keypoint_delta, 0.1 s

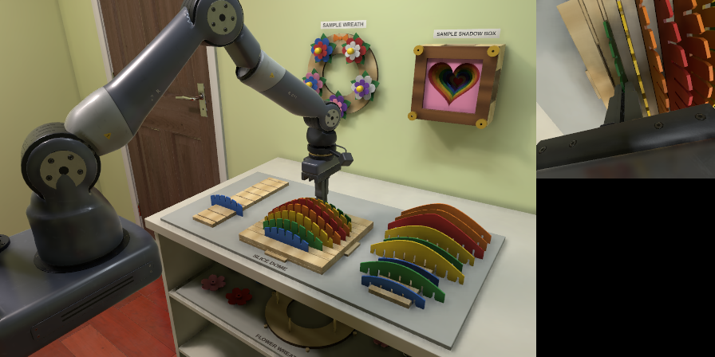R 116 443 905, 0 100 0, -64 0 -77, 2. Base. Camera 518, -2 38 92, 100 5 0

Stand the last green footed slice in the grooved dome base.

R500500500508500509493500491 B500500500
